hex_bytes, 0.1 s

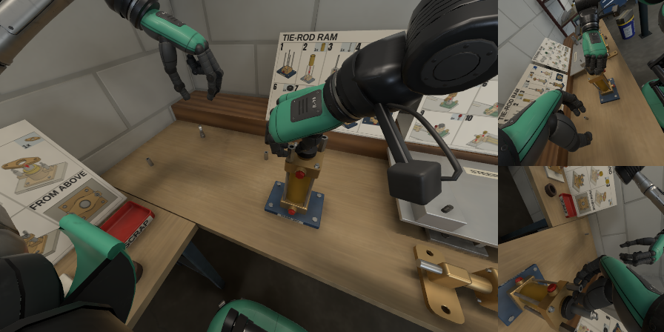R 68 209 251, 16 85 50, -98 7 19, 11, tips 15 34 125, 24 59 126, 7 59 125, -10 40 66, -22 39 60. L -119 133 361, 1 100 0, -100 1 6, 40, tips 15 -20 125, 23 -74 125, 6 -75 126, -10 -41 66, -22 -39 60. Base. Head 24 36. Camera 1256, -5 71 71, 100 7 0

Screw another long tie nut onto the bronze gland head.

80080080089A819906FFF80D8877D67FA7C47EA7F97C47E98007FF7E380B8077E580080080080080080095A800800800800800800800800800800800800800800800800800800800800
